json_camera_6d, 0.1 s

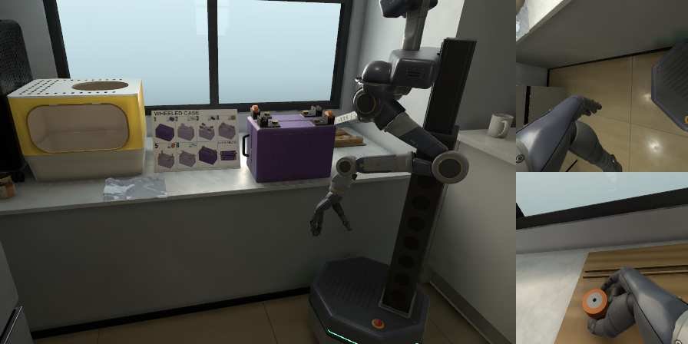R 242 -187 2117, -73 64 25, -5 -41 91, 37, tips 15 10 125, 15 82 126, 6 43 74, -10 40 66, -22 39 60. L 263 203 1244, 22 97 -5, 81 -21 -55, 96, tips 15 12 123, 21 -106 124, 4 -106 125, -13 -107 122, -28 -104 102. Base. Camera 1392, 3 -91 -41
{"right": {"position": [0.242, -0.187, 2.117], "rotation": [-0.686, -0.646, -0.334, -0.053, -0.413, 0.909], "gripper": 0.037, "thumb": [0.015, 0.010, 0.125], "index": [0.015, 0.082, 0.126], "middle": [0.006, 0.043, 0.074], "ring": [-0.010, 0.040, 0.066], "little": [-0.022, 0.039, 0.060]}, "left": {"position": [0.263, 0.203, 1.244], "rotation": [0.543, -0.085, 0.835, 0.809, -0.213, -0.548], "gripper": 0.096, "thumb": [0.015, 0.012, 0.123], "index": [0.021, -0.106, 0.124], "middle": [0.004, -0.106, 0.125], "ring": [-0.013, -0.107, 0.122], "little": [-0.028, -0.104, 0.102]}, "base": [0.000, 0.000, 0.000]}

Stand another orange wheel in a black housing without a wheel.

{"right": {"position": [0.242, -0.186, 2.117], "rotation": [-0.686, -0.647, -0.333, -0.053, -0.413, 0.909], "gripper": 0.032, "thumb": [0.015, 0.013, 0.125], "index": [0.015, 0.077, 0.126], "middle": [0.006, 0.043, 0.074], "ring": [-0.010, 0.040, 0.065], "little": [-0.022, 0.039, 0.060]}, "left": {"position": [0.264, 0.203, 1.244], "rotation": [0.544, -0.086, 0.835, 0.809, -0.214, -0.548], "gripper": 0.096, "thumb": [0.015, 0.012, 0.123], "index": [0.021, -0.106, 0.124], "middle": [0.004, -0.106, 0.125], "ring": [-0.013, -0.107, 0.122], "little": [-0.028, -0.104, 0.102]}, "base": [0.000, 0.000, 0.000]}
